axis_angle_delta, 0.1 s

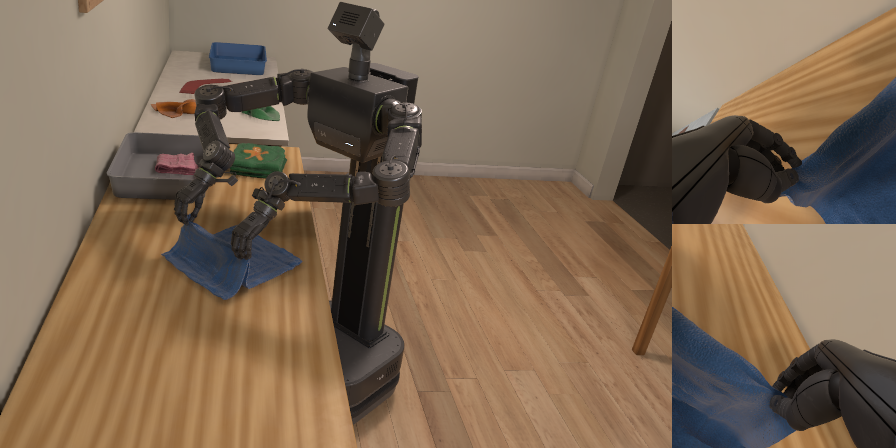R 604 -112 108, 8 -1 -100, 100 -2 8, 2, tips 14 37 102, 18 52 106, 3 52 105, -11 45 102, -23 46 92. L 608 121 108, 8 0 -100, -100 2 -8, 0, tips 15 -39 102, 24 -48 106, 4 -49 105, -10 -43 102, -23 -45 92. Base. Camera 1579 1222 964, -69 -56 -46, -67 74 10

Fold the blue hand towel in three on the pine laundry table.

right position: -1.4 0.0 0.8; rotation: 0.78 -0.63 0.01 0.4; gripper: 0.0; thumb: 0.2 2.1 -1.1; index: -0.1 -1.7 -0.6; middle: 0.1 -0.9 -0.3; ring: 0.0 -0.1 0.0; little: 0.0 0.0 0.0
left position: -1.4 0.0 0.9; rotation: -0.44 -0.89 -0.12 0.6; thumb: 0.1 -2.2 -1.2; index: -0.7 1.5 -0.7; middle: 0.0 0.8 -0.4; ring: 0.0 0.0 0.0; little: 0.0 0.1 0.0
base: 0.0 0.0 0.0
